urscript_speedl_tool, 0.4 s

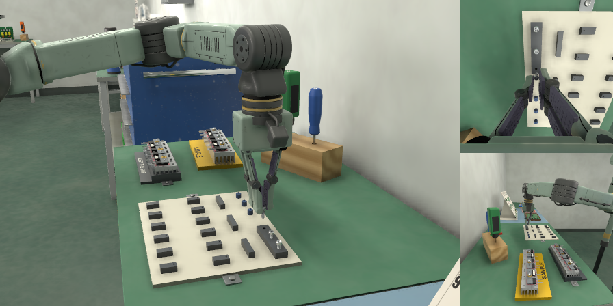R 49 306 710, 1 100 -1, -97 1 -25, 8. Base. Camera 1130, 0 30 95, 100 1 0

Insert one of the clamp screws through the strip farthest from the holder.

speedl(in_tool([-0.180, 0.045, -0.076, 0.00, 0.00, 0.00]), a=5)
rq_move(240)
set_base([0.000, 0.000, 0.000])
